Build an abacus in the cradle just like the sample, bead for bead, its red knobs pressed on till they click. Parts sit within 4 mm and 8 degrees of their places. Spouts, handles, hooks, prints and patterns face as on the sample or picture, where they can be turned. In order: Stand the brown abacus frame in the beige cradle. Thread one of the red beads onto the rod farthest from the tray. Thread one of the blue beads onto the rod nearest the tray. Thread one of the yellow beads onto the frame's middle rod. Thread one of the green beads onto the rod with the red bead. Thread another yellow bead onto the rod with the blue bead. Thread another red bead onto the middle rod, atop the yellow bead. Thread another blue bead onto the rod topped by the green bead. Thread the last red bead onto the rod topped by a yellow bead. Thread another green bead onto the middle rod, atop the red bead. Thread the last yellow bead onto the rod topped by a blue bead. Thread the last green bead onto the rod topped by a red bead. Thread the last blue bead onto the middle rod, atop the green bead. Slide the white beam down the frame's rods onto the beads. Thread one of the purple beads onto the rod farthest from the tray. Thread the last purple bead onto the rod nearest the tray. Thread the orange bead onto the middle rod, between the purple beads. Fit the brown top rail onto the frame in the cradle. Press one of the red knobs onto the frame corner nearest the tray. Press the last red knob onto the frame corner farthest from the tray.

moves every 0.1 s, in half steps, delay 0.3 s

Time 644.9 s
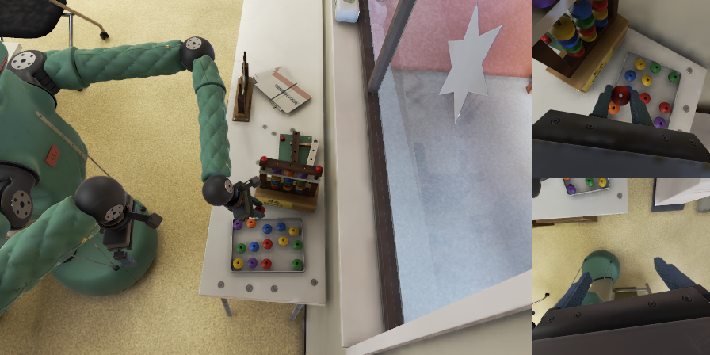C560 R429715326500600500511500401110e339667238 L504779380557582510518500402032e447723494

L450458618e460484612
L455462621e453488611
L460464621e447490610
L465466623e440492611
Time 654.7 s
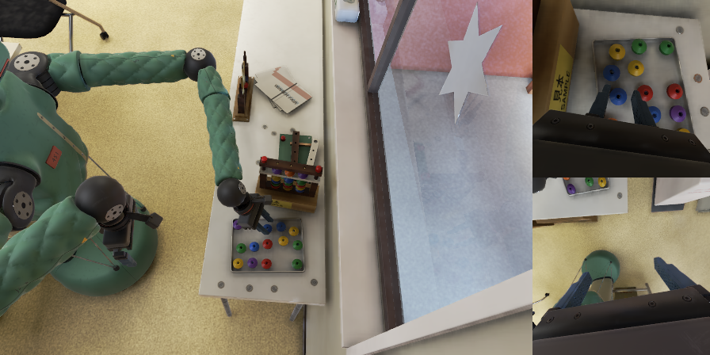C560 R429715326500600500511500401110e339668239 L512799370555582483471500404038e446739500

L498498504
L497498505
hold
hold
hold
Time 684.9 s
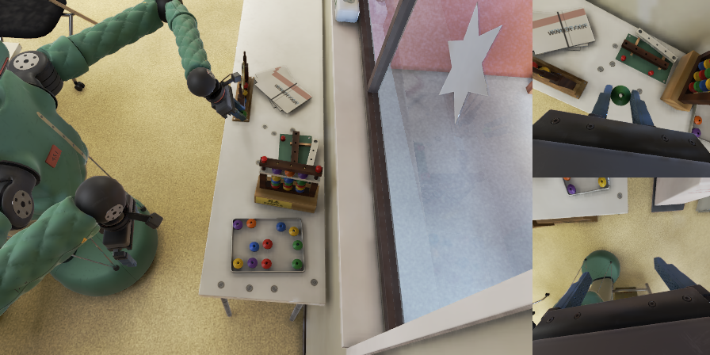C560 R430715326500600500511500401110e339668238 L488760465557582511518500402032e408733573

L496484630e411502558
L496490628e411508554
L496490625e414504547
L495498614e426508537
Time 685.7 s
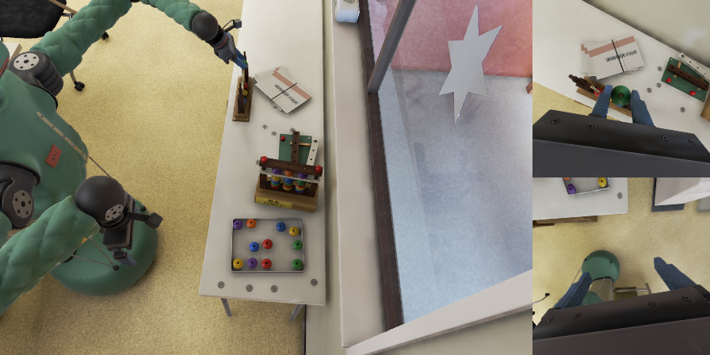C560 R429715326500600500511500401110e339669238 L487754519556582511518500402032e368734600

L497522510
L497510501
hold
hold
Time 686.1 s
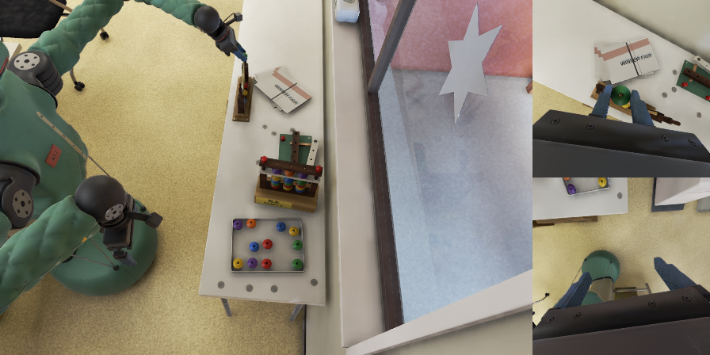C560 R429715327500600500511500401110e339669238 L487759531556582511519500402032e359736604

L498498499
hold
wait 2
L497498496
hold
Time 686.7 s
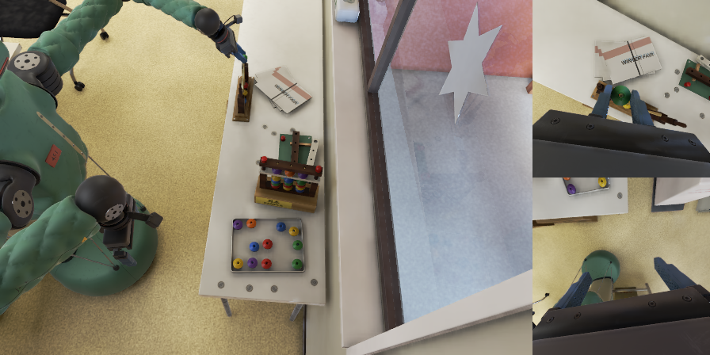C560 R430715327500600500511500401110e340669238 L486762532556582511519500402032e358736604

hold
hold
L500504500
L500514500
L498522499
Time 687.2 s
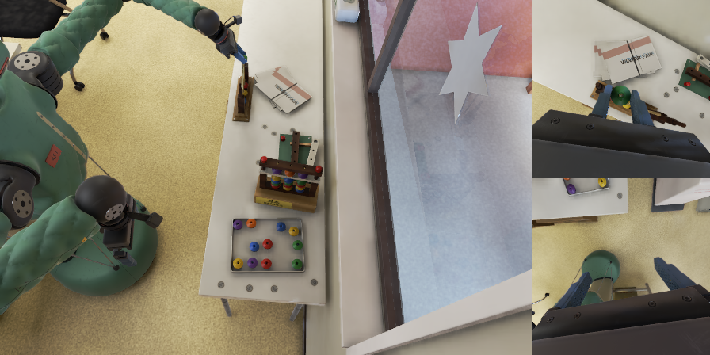C560 R430715327500600500511500401110e339669238 L486762532556582511519500402032e358736604

L498530499
L498550499
L497572501
L497582501e501522498
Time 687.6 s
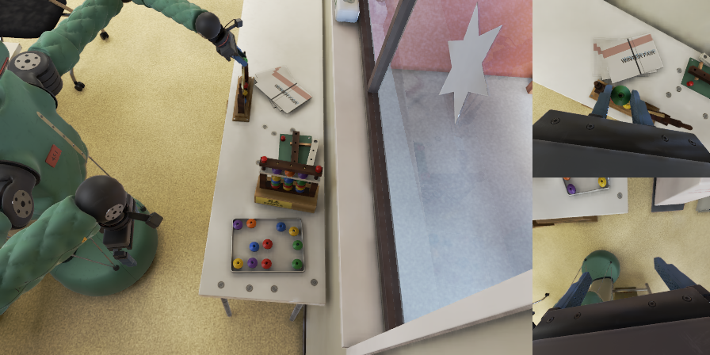C560 R430715327500600500511500401110e339669238 L487766532556582511519500402032e358737604

L498580499e504520497
L498570499e504522497
L498558499e506520496
L497538501
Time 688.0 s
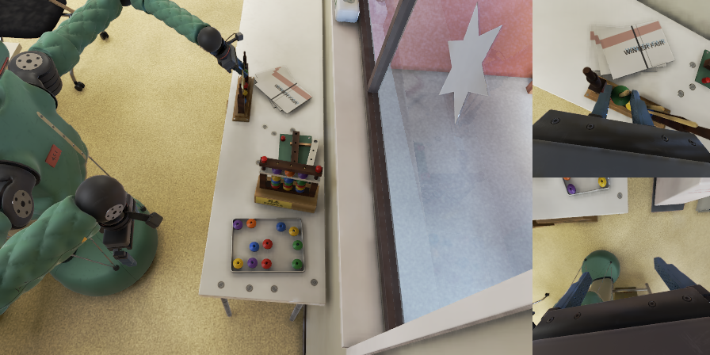C560 R430715327500600500511500401110e339669238 L487782532556582511519500402032e357742604

L498520499
L498508499
hold
hold
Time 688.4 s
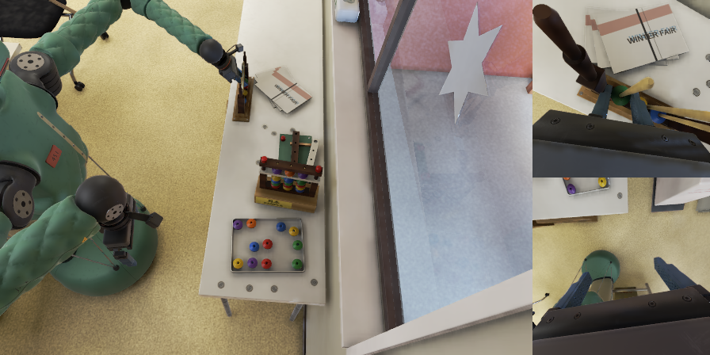C560 R430715327500600500511500401110e339669238 L487794532556582511519500402032e357745604

hold
Le508494497
Le507480499
Le510470498
Le510472498
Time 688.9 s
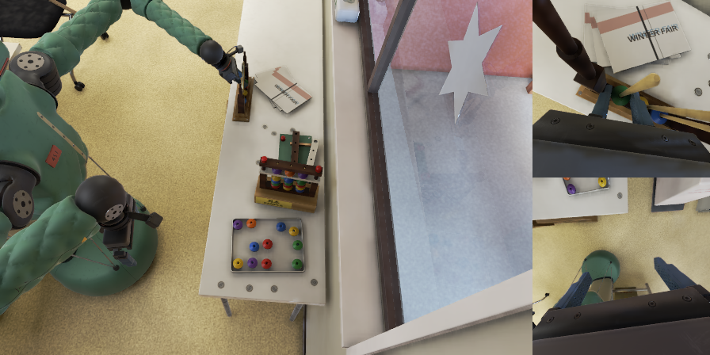C560 R430715327500600500511500401110e339669238 L487795532556582511519500402032e357746604

Le510472498
Le510468498
Re511492505 Le511470496
Le512470495
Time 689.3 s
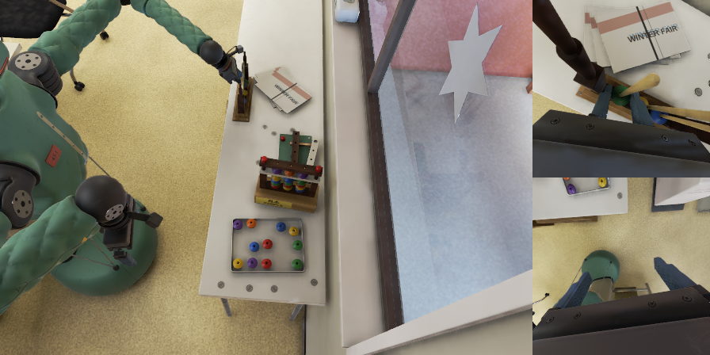C560 R429715327500600500511500401110e339669238 L487795532557582511519500402032e357740604

Le512470495
Le512468495
Le512466495
Le515466492
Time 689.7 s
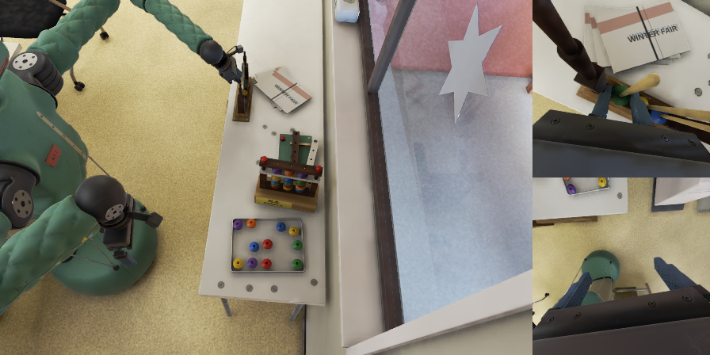C560 R430715327500600500511500401110e340669238 L487795532556582511519500402032e358733604

Le513468493
Le513464491
Le513466491
Le513466491
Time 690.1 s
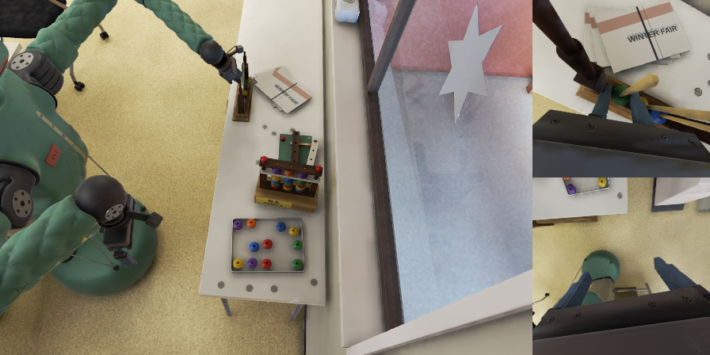C560 R429715327500600500511500401110e340669238 L487795532556582511519500402032e359725603

Le514460489
Le515458487
Le515460487
Le516456486
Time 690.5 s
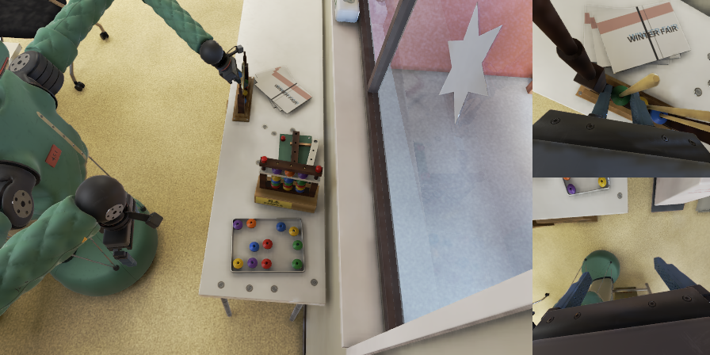C560 R430715327500600500511500401110e340669238 L487795532556582511518500402032e360718602

Le517454484
Le518456482
Le519452480
Le520452479
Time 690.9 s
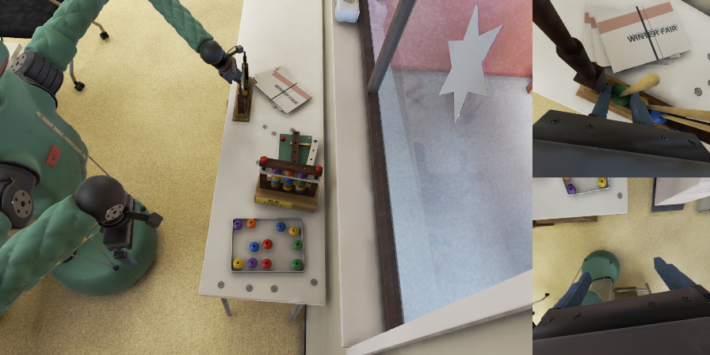C560 R430715327500600500511500401110e340669238 L487795532557582511519500402032e362709600

Le519462480
hold
hold
hold
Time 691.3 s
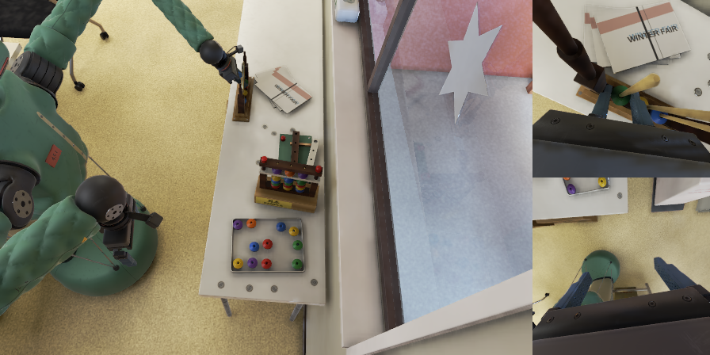C560 R430715327500600500511500401110e340669238 L487795532557582511518500402032e364699596

L499496502500500500510
L500496500500500500505
L498498499
hold
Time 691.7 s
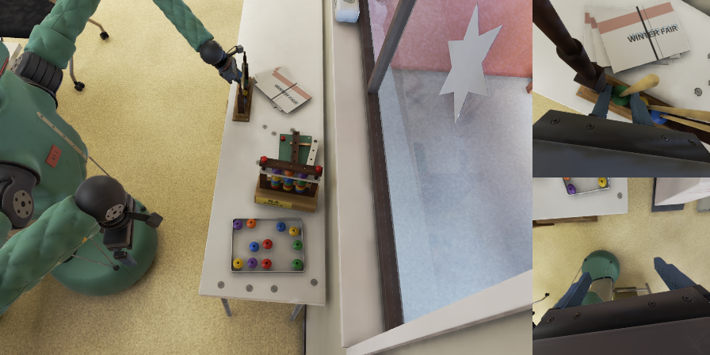C560 R430715327500600500511500401110e340669238 L487795532556582511519500402032e364696595

hold
hold
L497490501
L496480500e498504504
L482472496e484522514
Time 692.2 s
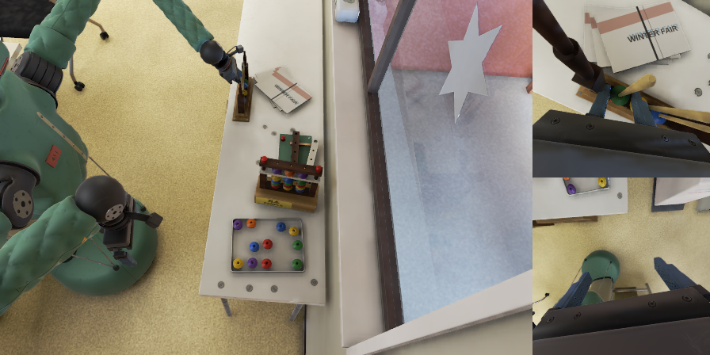C560 R430715327500600500511500401110e340669238 L487795532556582511519500402037e364696595

L457472492e464546527
L434476480e451562536
L418476463e454574533
L414480439e478550518
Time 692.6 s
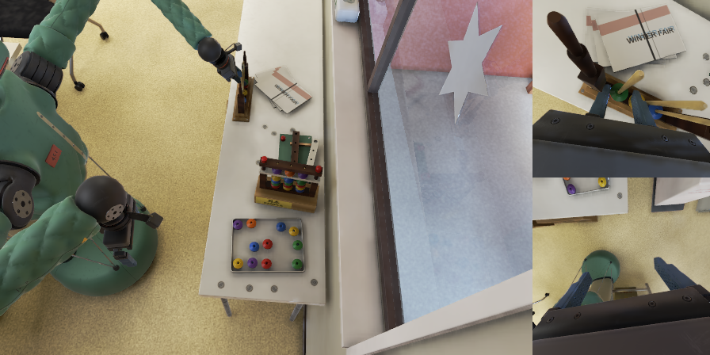C560 R430715326500600500511500401110e340669238 L484791531556582511519500402037e362698597

L423484412500498500500
L440488387500496500500
L461492373500496500500e602462453
L483494369500494500500e626448436
